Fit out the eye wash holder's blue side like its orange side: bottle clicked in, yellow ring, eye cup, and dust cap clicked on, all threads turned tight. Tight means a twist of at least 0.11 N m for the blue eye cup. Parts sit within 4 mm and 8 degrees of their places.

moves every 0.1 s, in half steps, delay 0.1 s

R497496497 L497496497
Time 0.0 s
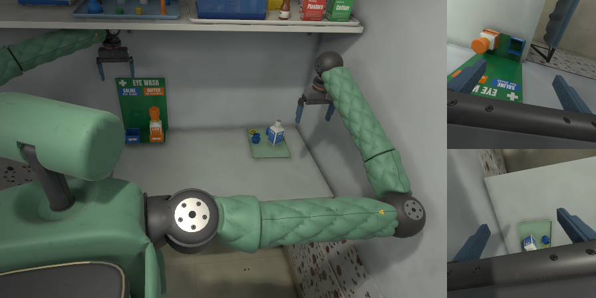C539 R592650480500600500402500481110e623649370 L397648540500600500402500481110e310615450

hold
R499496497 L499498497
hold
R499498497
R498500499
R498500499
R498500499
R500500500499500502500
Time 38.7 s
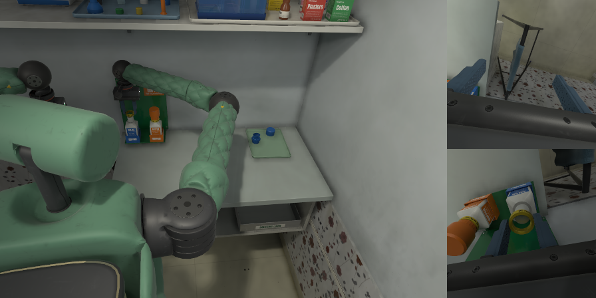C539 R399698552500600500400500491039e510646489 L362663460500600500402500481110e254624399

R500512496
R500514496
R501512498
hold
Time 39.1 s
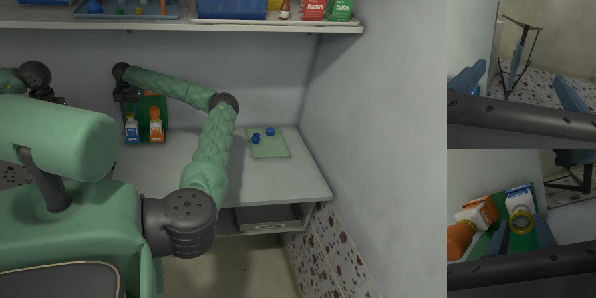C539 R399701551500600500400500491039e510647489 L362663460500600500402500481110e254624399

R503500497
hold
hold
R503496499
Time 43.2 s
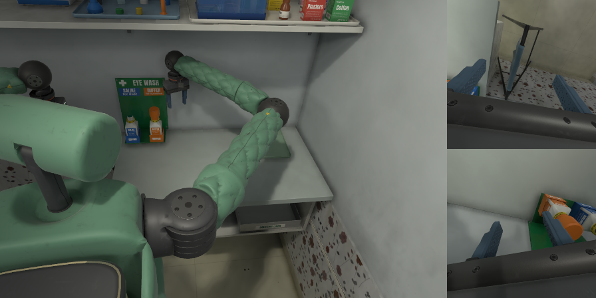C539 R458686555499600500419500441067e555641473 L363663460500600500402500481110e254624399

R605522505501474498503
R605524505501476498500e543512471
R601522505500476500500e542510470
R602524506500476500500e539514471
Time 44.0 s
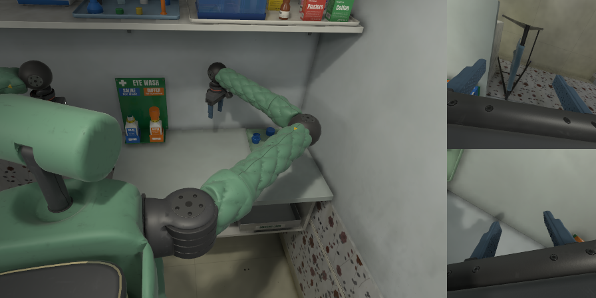C539 R507699558499600500449500414070e582647453 L363663460500600500402500481110e254624399

R599528505501476498500
R596530506500476500500e520508480
R601532505500476500500
R597530504501476498500
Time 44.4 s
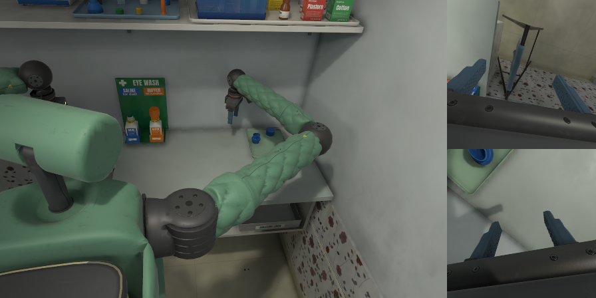C539 R529707559499600500466499406070e589649445 L363663460500600500402500481110e254625399

R594534505501478498500
R596538506501482498500e507512490
R583536504500488500500e502512495
R561532501502492501500e499510502
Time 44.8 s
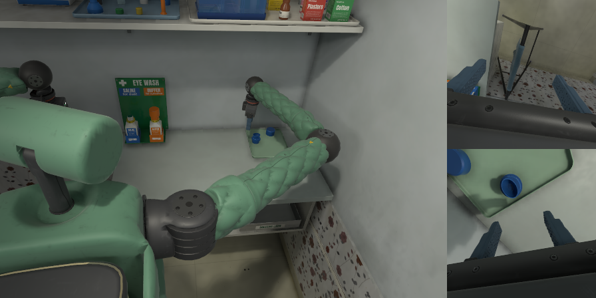C539 R550715561500600500481499402070e593651440 L363662460500600500402500481110e254624399

R533526499
R513508501
hold
hold
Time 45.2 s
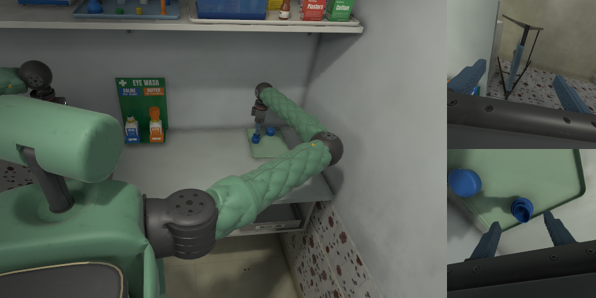C539 R557720561499600500483500401070e594652439 L363663460500600500402500481110e254625399

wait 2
R499496497
R497496497
R495494496
R495494498
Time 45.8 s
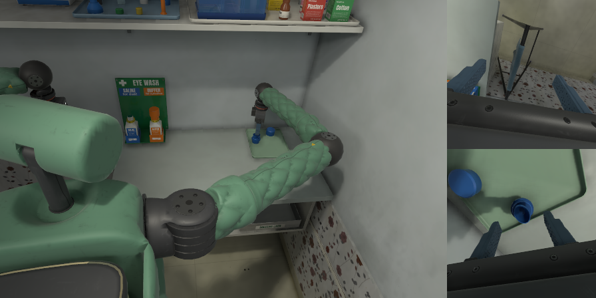C539 R557720561499600500483500401070e594652439 L363663460500600500402500481110e254625399

hold
hold
R499498497
R500510496
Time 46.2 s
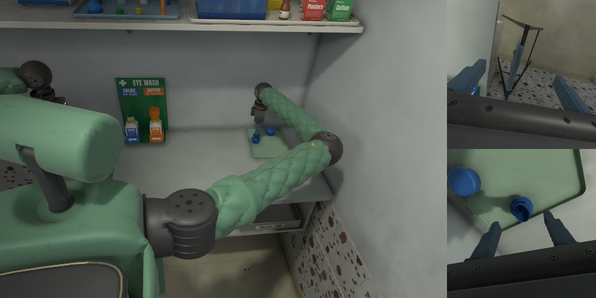C539 R557720561499600500483500401070e594652439 L363663460500600500402500481110e254625399

R500526496
R499548497
R499562497
R499554497
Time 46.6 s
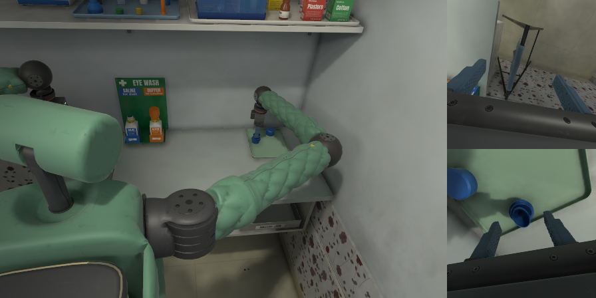C539 R557729561499600500483500401070e593656440 L363663460500600500402500481110e254625399

R499538497
R499516497
R500506496
hold
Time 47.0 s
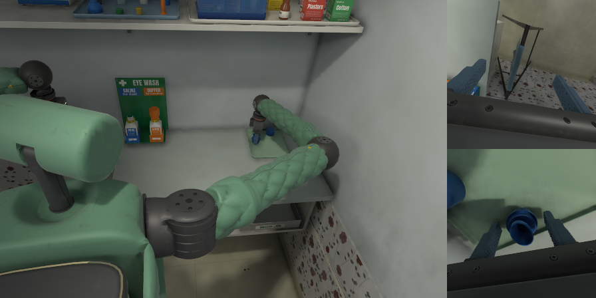C539 R557737561499600500483500401070e593658440 L363663460500600500402500481110e254625399

hold
R498496499500500500473
hold
hold
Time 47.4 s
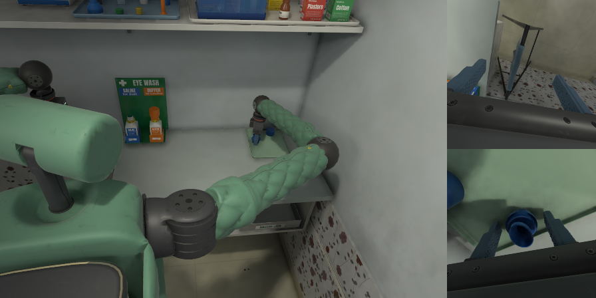C539 R557737561499600500483500401051e593658440 L363663460500600500402500481110e254625399

hold
hold
hold
R497478497501500498494
R495458498e490490513
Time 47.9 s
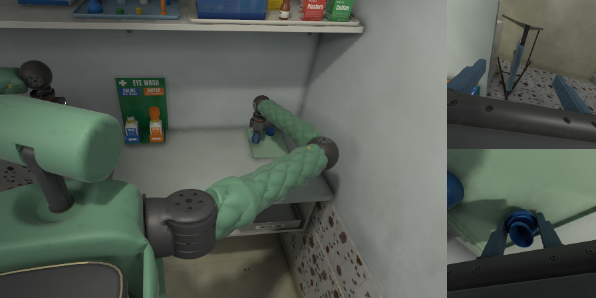C539 R557736561500600500483500401046e593658440 L363663460500600500402500481110e254625399

R476438496500496500500e488480517
R455426493498492499500
R431424493500488500500
R412432491500486500500
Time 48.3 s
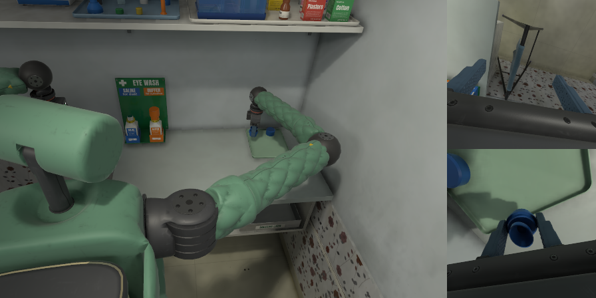C539 R550724560500600500487500401046e593654441 L363663460500600500402500481110e254625399

R406442491500484500500
R401444491500482500500e465488539
R399450490498482499500e458484545
R399452490499482502500
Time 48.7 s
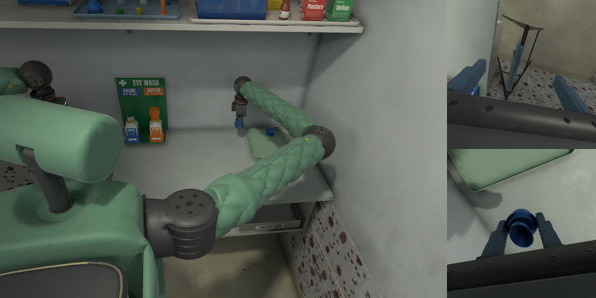C539 R527711559501600500501500400046e588649447 L363663460500600500402500481110e254625399

R397454489499482502500
R396456489500482500500
R397456491500482500500
R393458490500482500500e442488551
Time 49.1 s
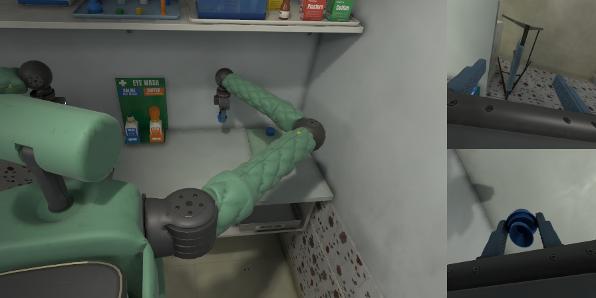C539 R507703558500600500513500401046e582648453 L363663460500600500402500481110e254624399

R397462489500482500500e441488548
R397462489500482500500e439492549
R393462490500482500500e432494551
R393466490500482500500e431494548
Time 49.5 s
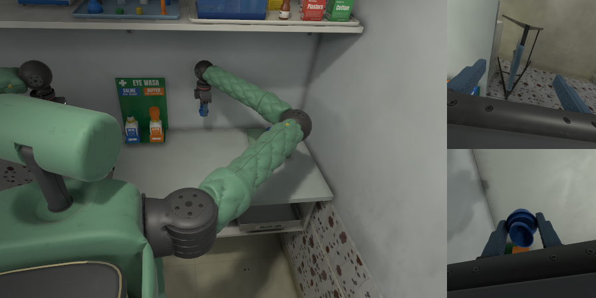C539 R484695557500600500527500404046e572645462 L363663460500600500402500481110e254624399

R396468489500482500500e426488548
R393466490499482502500
R393468490501482503500
R393470490502482501500
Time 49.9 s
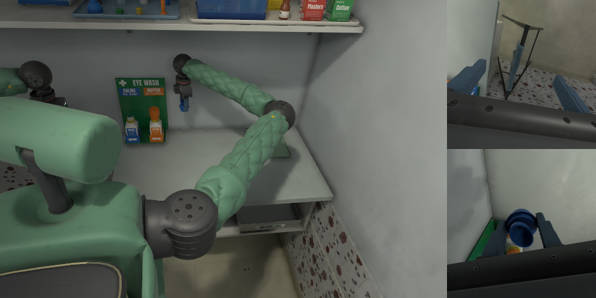C539 R461688555500600499539500408046e559642471 L363663460500600500402500481110e254625399

R391474489500482500500e413490542
R395476490500484500500
R395478490500482500500
R393484490500482500500
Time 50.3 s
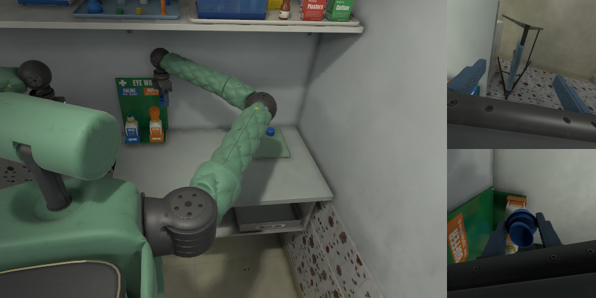C539 R438683554500600500551500414046e543639479 L363663460500600500402500481110e254624399

R393486490502482501500e403496531
R396492489502482501500e399496530
R396502489502484501500e396506528
R402518489500486500500e403512520
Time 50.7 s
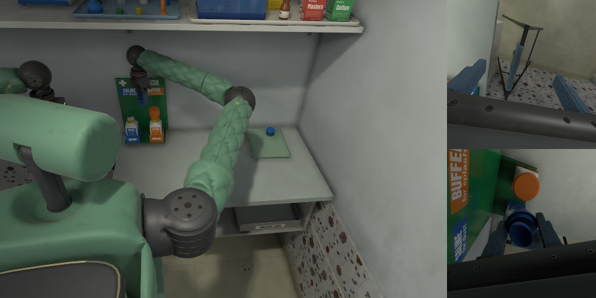C539 R411682552500600500564500423046e520638487 L362663460500600500402500481110e254624399

R424540493499488502500
R451554496501492503500
R479552497502496501500
R497540497
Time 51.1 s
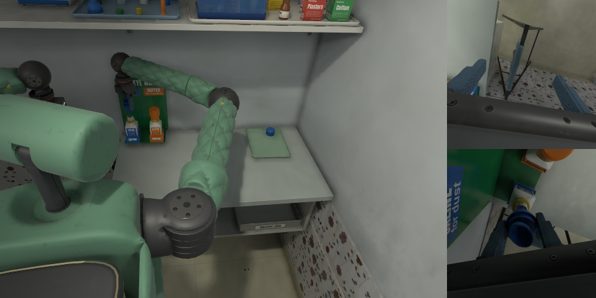C539 R399691551500600500569500427046e510641489 L362663460500600500402500481110e254624399

R502518496
hold
hold
R503498499
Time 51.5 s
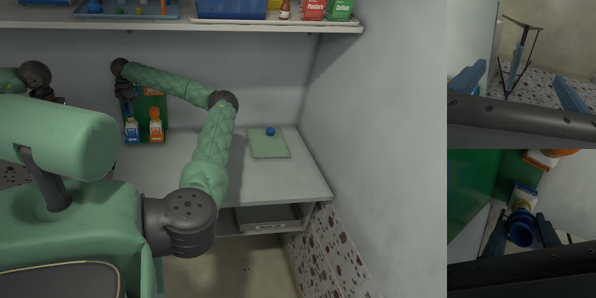C539 R398696551500600500569500427046e509644489 L362663460500600500402500481110e254624399

hold
hold
R505496498
R507498499
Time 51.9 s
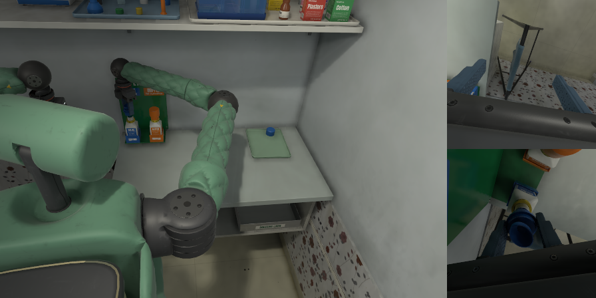C539 R398696551500600500569500427046e509644489 L362663460500600500402500481110e254624399

R507498499
hold
hold
R503502499
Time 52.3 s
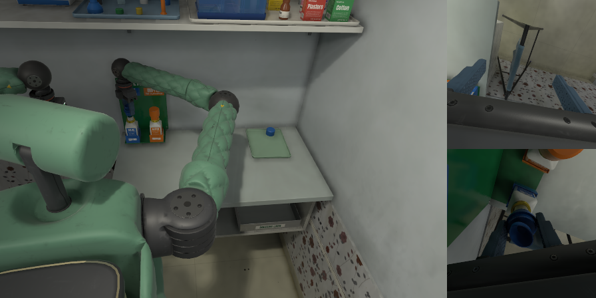C539 R399696551500600500569500427046e510644489 L362663460500600500402500481110e254624399

R503510499
R501514498
R501512498
R503510499
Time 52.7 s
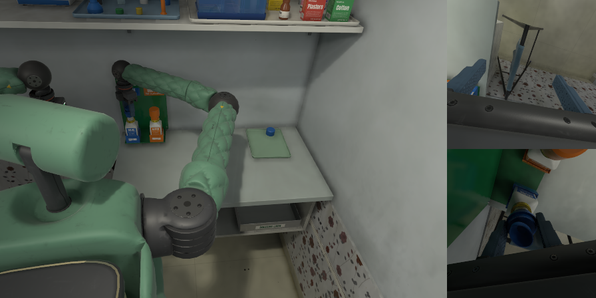C539 R399699551500600500569500427046e510646489 L362663460500600500402500481110e254624399

R503506499
R503502497
hold
hold
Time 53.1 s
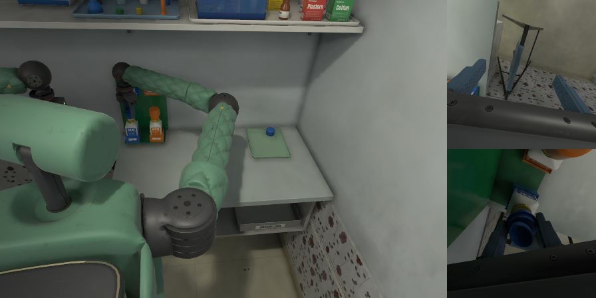C539 R399700551500600500569500427046e510647489 L362663460500600500402500481110e254624399

hold
hold
R501496498
R499496497
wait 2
R501498498
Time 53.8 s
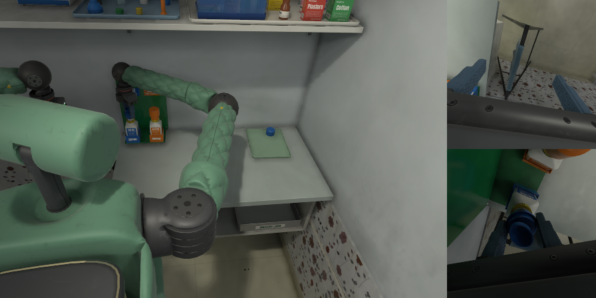C539 R399700551500600500569500427046e510647489 L363663460500600500402500481110e254624399

R503502499
R503506497
R503506497499506502500e488506501
R503502499500546500500e487504501
R503502499500588500500
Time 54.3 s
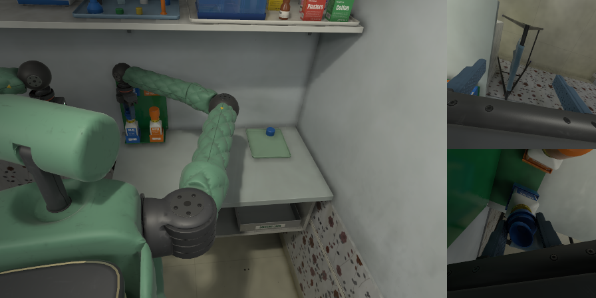C539 R399701551500600500564500423046e510647489 L363663460500600500402500481110e254624399

R503502499500608500500e483514503
R503502499500612500500
R503502499500612500500e484510502
R503502499500612500500
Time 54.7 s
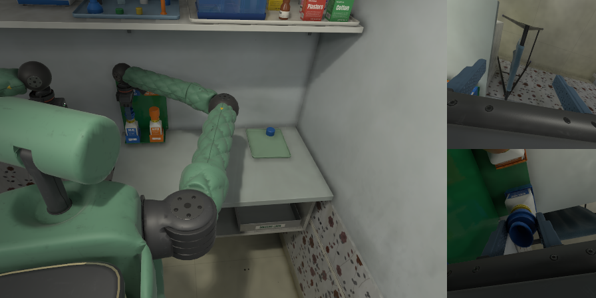C539 R399701551500600500501500400046e510648489 L362663460500600500402500481110e254625399

R503504499500612500500e487510501
R503504497500612500500
R503502499500612500500e483512503
R503502499500610500500
